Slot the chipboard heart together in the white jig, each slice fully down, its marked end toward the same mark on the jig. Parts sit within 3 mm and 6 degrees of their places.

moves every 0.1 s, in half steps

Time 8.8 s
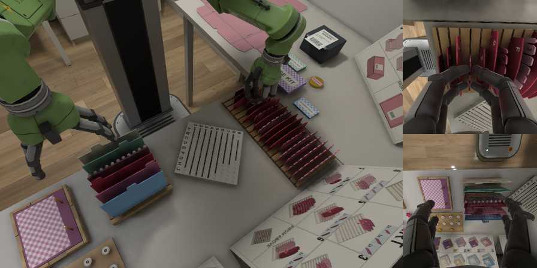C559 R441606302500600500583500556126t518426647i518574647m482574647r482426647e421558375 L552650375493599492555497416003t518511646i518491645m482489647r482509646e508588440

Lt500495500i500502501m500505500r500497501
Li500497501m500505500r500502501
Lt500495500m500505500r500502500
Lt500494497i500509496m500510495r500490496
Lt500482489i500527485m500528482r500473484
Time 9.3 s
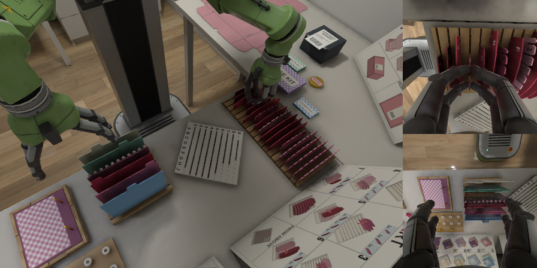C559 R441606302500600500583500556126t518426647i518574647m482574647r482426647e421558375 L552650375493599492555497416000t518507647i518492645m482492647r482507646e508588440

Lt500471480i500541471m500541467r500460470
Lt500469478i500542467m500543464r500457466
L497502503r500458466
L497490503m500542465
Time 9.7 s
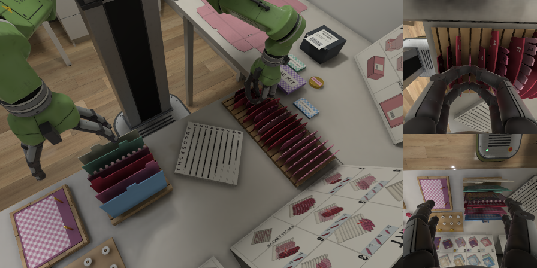C559 R441606302500600500583500556126t518426647i518574647m482574647r482426647e421558375 L552651375493599492555497416000t518506646i518494644m482494646r482506645e508588440

L496474501i500541468
L492452500
L486440494
L477434477500496500500
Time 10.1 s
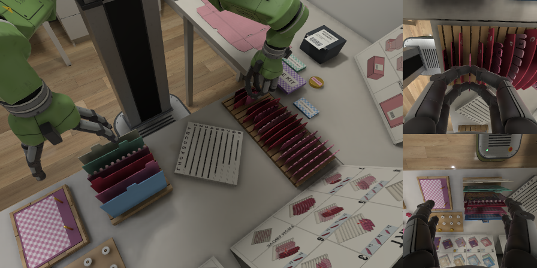C559 R441606302500600500583500556126t518426647i518574647m482574647r482426647e421558375 L550642375493599492555497416000t518505645i518494644m482494646r482505645e507588440

L469436457501488501500
L465454425501466501500
L464476398503444503500
L464492387501430504500
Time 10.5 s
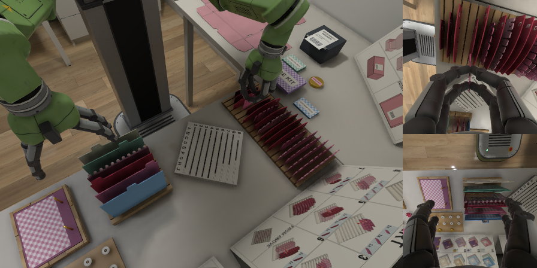C559 R441606302500600500583500556126t518426647i518574647m482574647r482426647e421558375 L543632360495600492573499432000t518505645i518494644m482494646r482505645e510584431

L462498385500426503500
L464504392500432503500
L468510402497446503500
L478530432497470500500
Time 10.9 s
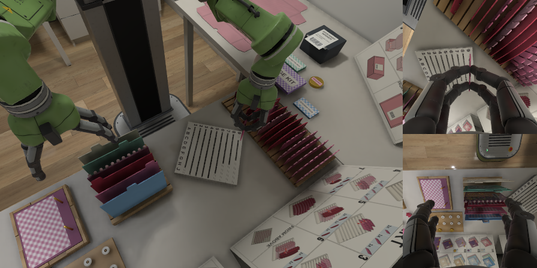C559 R441606302500600500583500556126t518426647i518574647m482574647r482426647e421558376 L536634336497600491597501474000t518505645i518494644m482494646r482505645e512578414

L487548462497490500500
L494552486497498500500
L501542499
L503524503
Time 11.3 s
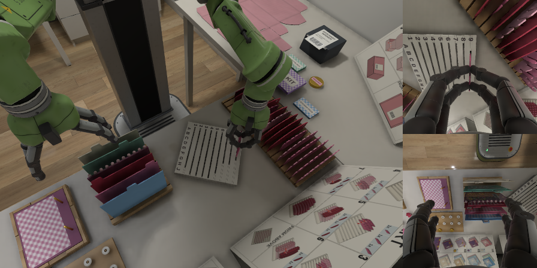C559 R441606302500600500583500556126t518426647i518574647m482574647r482426647e421558376 L534644330497600491598501479000t518505645i518494644m482494646r482505645e512577409

L501510504
hold
L500502503
hold
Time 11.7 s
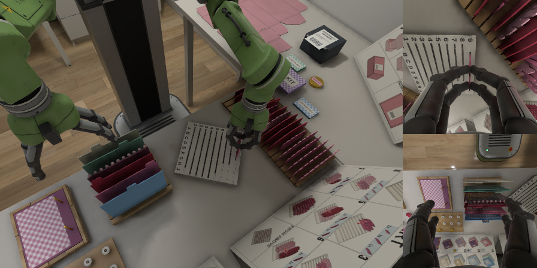C559 R441606302500600500583500556126t518426647i518574647m482574647r482426647e421558376 L534645330497599490598501479000t518505645i518494644m482494646r482505645e512577410

L500500503
hold
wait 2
L499502501
L499506501500498497500
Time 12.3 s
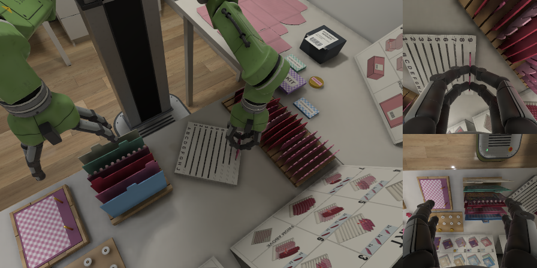C559 R441606302500600500583500556126t518426647i518574647m482574647r482426647e421558376 L534646330498599490598500479000t518505645i518494644m482494646r482505645e512577410

L499506501r500459468
L497504503
L500504503
L500506503
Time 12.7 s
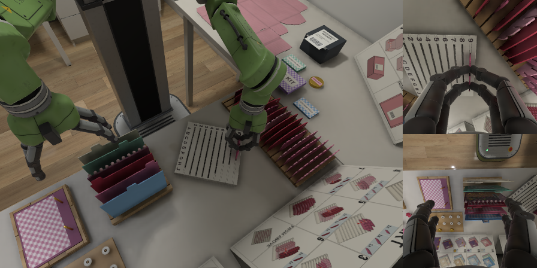C559 R441606302500600500583500556126t518426647i518574647m482574647r482426647e421558376 L534648330499600490598499480000t518505645i518494644m482494646r482505645e511577410

L500506503
L500506503
L500508503
L499508501
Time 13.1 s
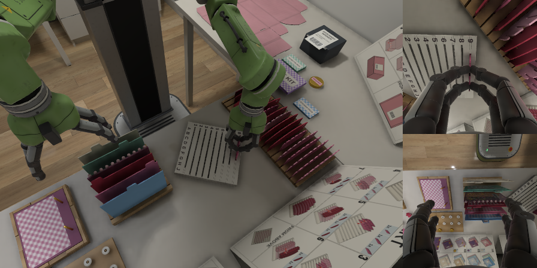C559 R441606302500600500583500556126t518426647i518574647m482574647r482426647e421558376 L534649330499600490598499480000t518505645i518494644m482494646r482505645e511577410

L500508503
L500508503
hold
hold
hold
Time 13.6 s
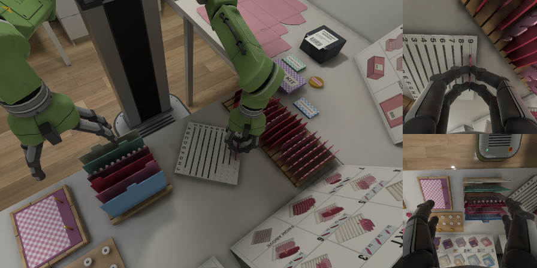C559 R441606302500600500583500556126t518426647i518574647m482574647r482426647e421558376 L534651330499599490598499480000t518505645i518494644m482494646r482506645e511577409

Lt500484491i500524487m500525486r500476487
L500498503t500499500i500501500m500501500r500499500
L500496503t500501500i500499500m500499500r500501500
Lt500501500i500499500m500499500r500501500
L500496503t500501499i500499499m500499499r500501499
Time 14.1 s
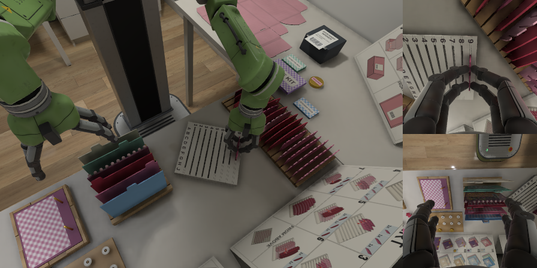C559 R441606302500600500583500556126t518426647i518574647m482574647r482426647e421558376 L534650330499600490598499480001t518508646i518492645m482492647r482508646e511577409

Lt500502499i500498499m500498499r500502499
L500492503t500505500i500495500m500494500r500505500
L499488501t500506501i500494501m500494500r500506501
L499484501t500504501i500496502
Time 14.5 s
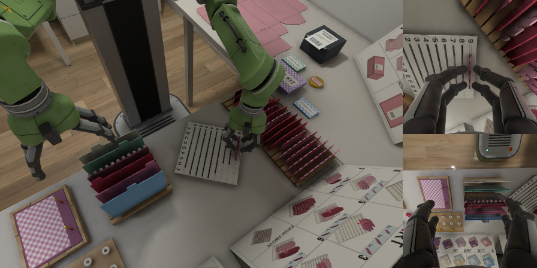C559 R441606302500600500583500556126t518426647i518574647m482574647r482426647e421558376 L534649330499599490598499480010t518513646i518487645m482487646r482513646e511577410

L500480503t500499500i500500501m500502500r500499501
L506470509t500496499i500503499m500505499r500496499
L514460520500502500500t500487494i500517492m500519492r500481492
L525456534500514500500t500500501i500501500m500501500r500499500
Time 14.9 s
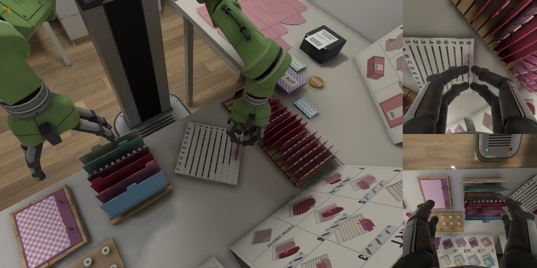C559 R441606302500600500583500556126t518426647i518574647m482574647r482426647e421558376 L536642333499599490598499478000t518507644i518494643m482494644r482506644e511578412

L538460550500528500500t500493497i500512495m500511495r500488495
L554472565500548500500t500504503i500495504m500495503r500505503
L565484579500562500500r500504502
L569498584501568499500i500495503
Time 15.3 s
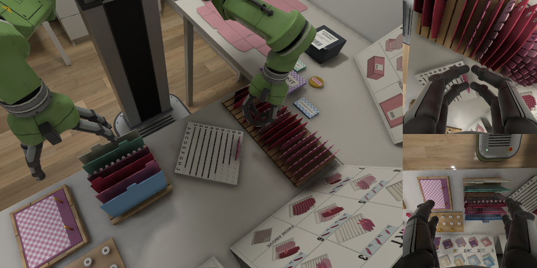C559 R441606302500600500583500556126t518426647i518574647m482574647r482426647e421558375 L548637347495599490583498444003t518510646i518490646m482490646r482509646e514580420

L568508582501568499500
L556518571500556500500
L544522555500538500500
L530528541501522499500
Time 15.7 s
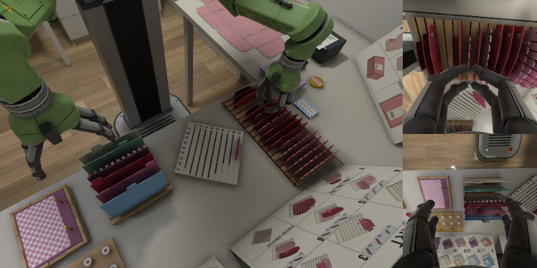C559 R441606302500600500583500556126t518426647i518574647m482574647r482426647e421558375 L559641361492599492557498418005t518511647i518489647m482489647r482511646e517582427

L518526527
L507518513500502497500
L501508504
hold
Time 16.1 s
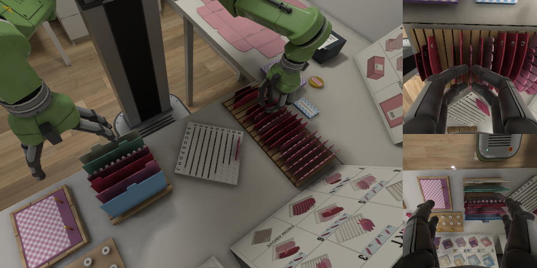C559 R441606302500600500583500556126t518426647i518574647m482574647r482426647e421558375 L561644363493599493555498416005t518511647i518489647m482489647r482511646e517583428

L499500501
hold
hold
L500508500
L500514497
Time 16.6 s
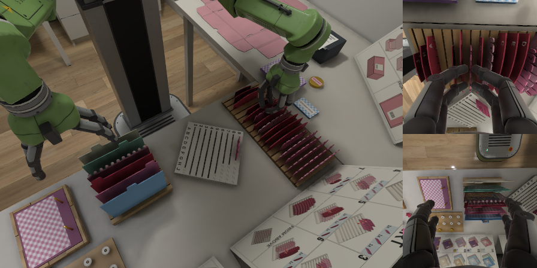C559 R441606302500600500583500556126t518426647i518574647m482574647r482426647e421558375 L561646363493599493555498416005t518511647i518489647m482489647r482511646e517583428

L500514497
L499510499
L497512503
L496512504
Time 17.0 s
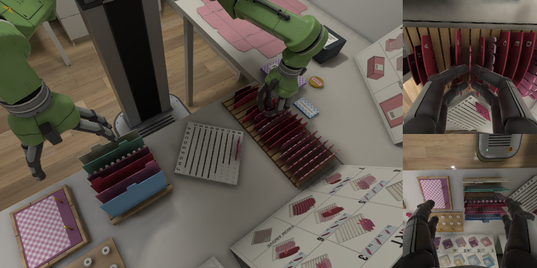C559 R441606302500600500583500556126t518426647i518574647m482574647r482426647e421558375 L561649363493599493555498416004t518511647i518490646m482489647r482511646e517583428

L497510503
Lt500497500i500501501m500503500r500498500
Lt500494500i500503501m500505500r500496500
Lm500505500
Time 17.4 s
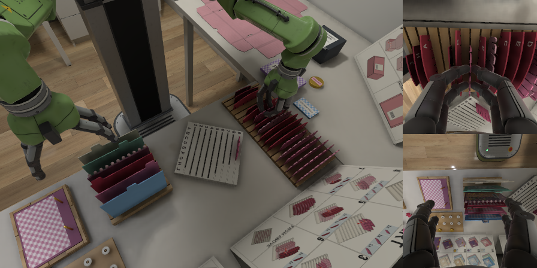C559 R441606302500600500583500556126t518426647i518574647m482574647r482426647e421558375 L561649362493600493555498417000t518508647i518493647m482492647r482509647e517583427

Lt500499499i500499500r500499500
Lt500487493i500518490m500518490r500483491
Lt500475484i500534476m500534476r500467477
L497502503t500467476i500543464m500543464r500457464
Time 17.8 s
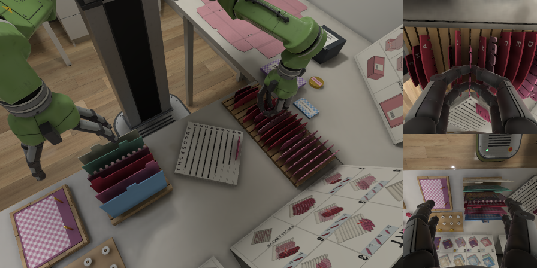C559 R441606302500600500583500556126t518426647i518574647m482574647r482426647e421558375 L561649362493600493555498417000t518506646i518494645m482495645r482507645e517584428

L497488503t500468477i500542466m500541466r500458466
L497472503r500459467
L493454499t500469478r500459468
L486442494
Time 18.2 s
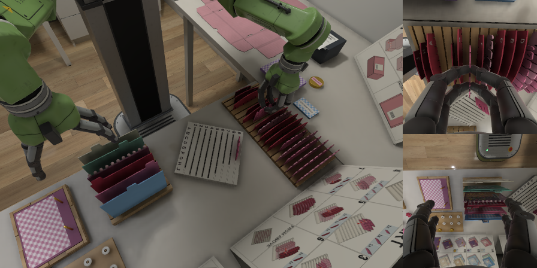C559 R441606302500600500583500556126t518426647i518574647m482574647r482426647e421558375 L560642362493599493555497417000t518506645i518494645m482495645r482506645e516583428

L473438484500496503500
L459440467500488503500e496494482
L444456446501466501500e492494472
L429476429503442503500e486490463
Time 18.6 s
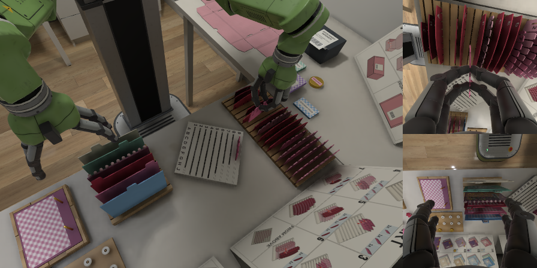C559 R441606302500600500583500556126t518426647i518574647m482574647r482426647e421558375 L550632353494599492569498428000t518506645i518494645m482495645r482506645e515582425

L427488423503430503500e485484459
L429498423501426504500e485484459
L429508426500434503500e485484456
L435516435500448503500e483486458
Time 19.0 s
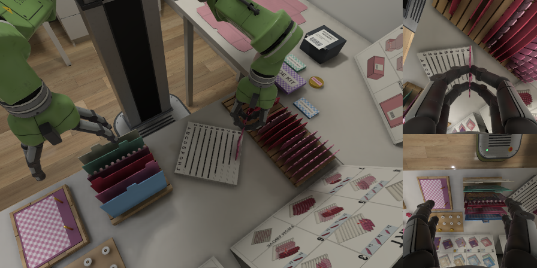C559 R441606302500600500583500556126t518426647i518574647m482574647r482426647e421558375 L534633336497600491596500470000t518506645i518494645m482495645r482506645e511579416

L455534455499470501500
L476550476
L492550491
L500538500
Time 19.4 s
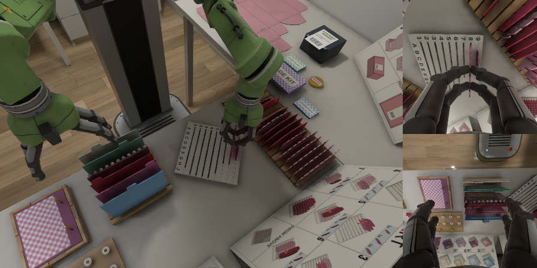C559 R441606302500600500583500556126t518426647i518574647m482574647r482426647e421558376 L530642331497600491598501479000t518506645i518494645m482495645r482506645e510578411

L501524504
L501510504
hold
L500502503
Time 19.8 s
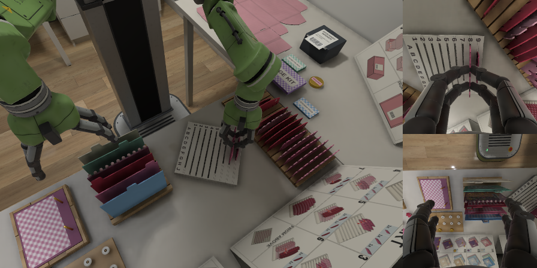C559 R441606302500600500583500556126t518426647i518574647m482574647r482426647e421558375 L530645331497599490598501479000t518506645i518494645m482495645r482506645e510578411

hold
hold
L500498503
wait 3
L500500503
L499504501499498496500
